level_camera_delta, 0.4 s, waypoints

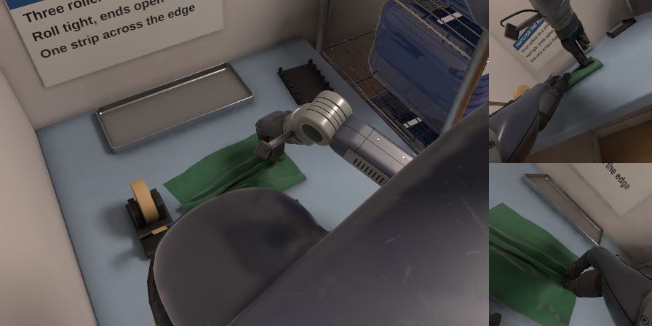R 30 771 630, -2 100 2, -56 -3 83, 0, tips 15 41 125, 24 52 126, 6 54 126, -10 42 59, -22 41 53. L 51 805 445, -24 90 37, 51 44 -74, 29, tips 55 -104 74, 27 -144 97, 5 -153 102, -18 -145 97, -40 -123 85. Base. Camera 1643, -3 78 62, 100 3 0

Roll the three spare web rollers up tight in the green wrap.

R500500500500500500517t500490498i499511499m500507500r500498506l500499506 L500501500500500500499t500500500i500500500m500500500r500500500l500501501 B500500500
